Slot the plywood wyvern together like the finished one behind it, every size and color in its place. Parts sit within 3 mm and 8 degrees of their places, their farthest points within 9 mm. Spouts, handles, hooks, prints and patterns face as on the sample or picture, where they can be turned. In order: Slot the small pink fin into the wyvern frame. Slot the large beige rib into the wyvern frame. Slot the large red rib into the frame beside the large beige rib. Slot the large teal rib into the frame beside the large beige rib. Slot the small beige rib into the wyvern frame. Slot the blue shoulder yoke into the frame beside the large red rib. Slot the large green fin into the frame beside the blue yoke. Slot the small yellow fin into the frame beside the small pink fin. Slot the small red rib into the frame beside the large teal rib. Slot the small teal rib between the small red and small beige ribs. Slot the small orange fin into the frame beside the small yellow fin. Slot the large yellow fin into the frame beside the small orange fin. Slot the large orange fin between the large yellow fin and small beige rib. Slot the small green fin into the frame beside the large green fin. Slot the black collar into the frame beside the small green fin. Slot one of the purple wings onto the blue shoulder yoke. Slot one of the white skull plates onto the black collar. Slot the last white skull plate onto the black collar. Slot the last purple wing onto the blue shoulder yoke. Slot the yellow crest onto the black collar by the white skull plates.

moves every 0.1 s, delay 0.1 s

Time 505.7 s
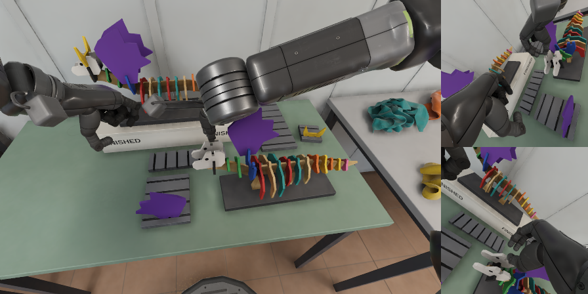C549 R494586336499600506484494598011t514535624i524561625m506560625r490540566l478539560e576518314 L450575322503600505448506415025t517480606i516426607m506456574r490460566l478461560e375519250 E492547

R502508498t503494501
R503511498t503493501
R503512498
R503511498
hold
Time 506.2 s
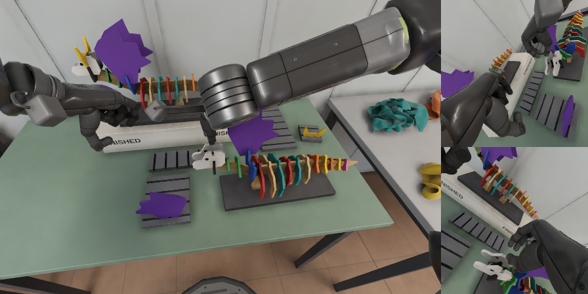C549 R495588335499600506484494598011t515535624i524561625m506560625r490540566l478539560e576519314 L450575323503600505448506415025t517480606i516426607m506456574r490460566l478461560e375519251 E492547

Rt502492502
R501507499
Rt502491503
R501506499t503490503
R501499499 L500494500
R501492498500499500500t503489502 L497487500
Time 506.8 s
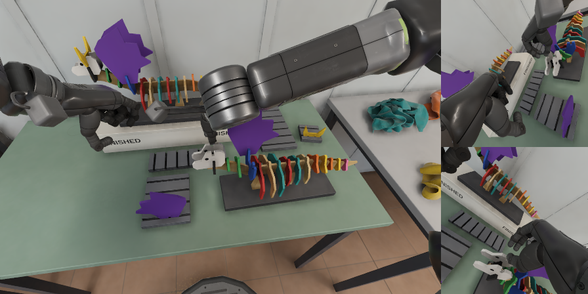C549 R495588335499600506484494598011t515535624i524561625m506560625r490540566l478539560e576519314 L450575322503600505448506415025t517480606i516426607m506456574r490460566l478461560e375519250 E492547

R501488498501493500500e509493494 L489484498
R500486498501486500500t499503499 L480485496
R498487496502482500500t498507499 L469491494
R496489495502480501500t498507499 L462498494
R495492494502480501500 L459506493e485526472
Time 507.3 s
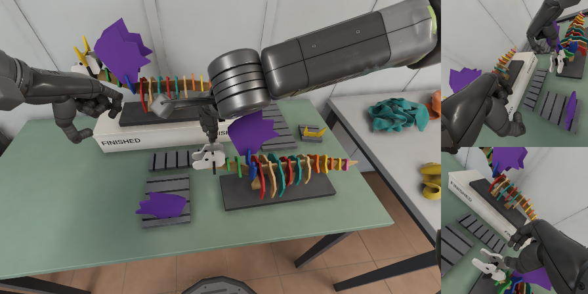C549 R494583334498600507464492593016t516530625i524561625m506560625r490540566l478539560e583518311 L439569321503600505448506415025t517480606i516426607m506456574r490460566l478461560e369526241 E492547

R493496493501480500500t499502499 L462511494
R493499492501481500500 L475513496
R493500492502481501500 L488513498
R493501492502480501500e508506499
R493502493501480501500e506504499 L501501500
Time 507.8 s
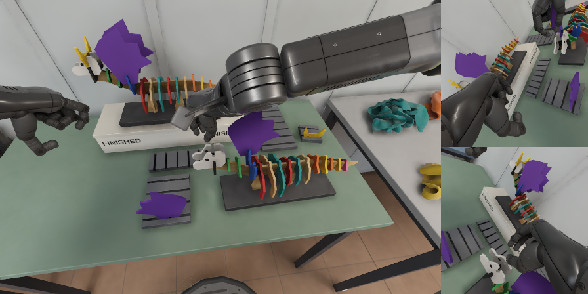C549 R490582331494599509433489574013t515533624i524561625m506560625r490540566l478539560e588521311 L425575319503600505448506415025t517480606i516426607m506456574r490460566l478461560e366535233 E492547

R493502493501481501500
R493503492502480500500
R493504492502480500500
R493504493502480501500
R493504493501481501500
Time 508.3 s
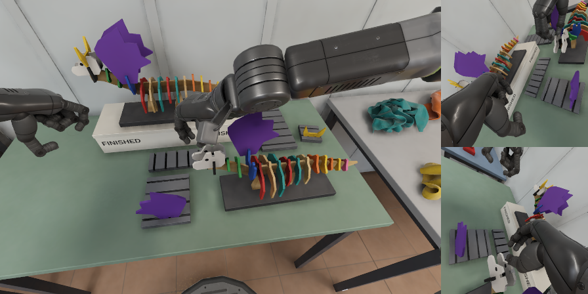C549 R485583327491599509412487545013t515533624i524561625m506560625r490540566l478539560e590524311 L425575319503600505448506415025t517480606i516426607m506456574r490460566l478461560e366535233 E492547

R494504493501481500500
R494504493502480500500
R493504493502480501500
R493504493502480501500
R493504493501480500500
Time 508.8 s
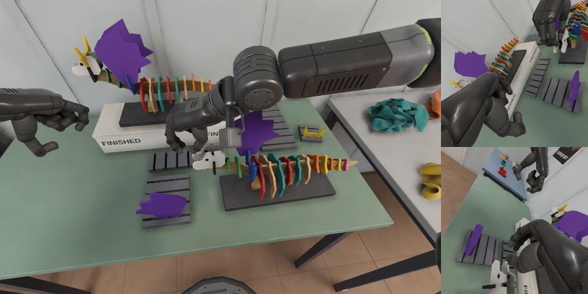C549 R481586323487599508402486511013t515533624i524561625m506560625r490540566l478539560e588530314 L425575319503600505448506415025t517480606i516426607m506456574r490460566l478461560e366535233 E492547

R494505493501480500500
R494505493502480501500
R494505493502480501500
R494504493502480500500e488517508
R493504493502480500500e485516508
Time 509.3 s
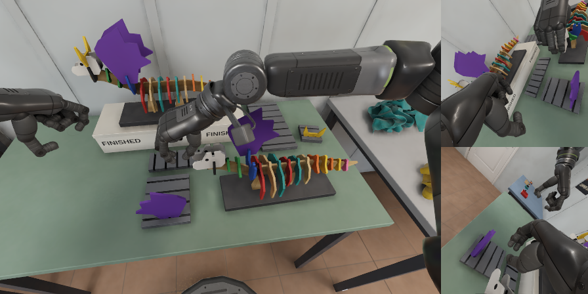C549 R477589320484599505404486475013t515533624i524561625m506560625r490540566l478539560e584540318 L425575319503600505448506415025t517480606i516426607m506456574r490460566l478461560e366535233 E492547

R493504493502480501500e486516507
R493505493502480501500
R494503494502480501500
R494506493501480500500
R493505493502481500500
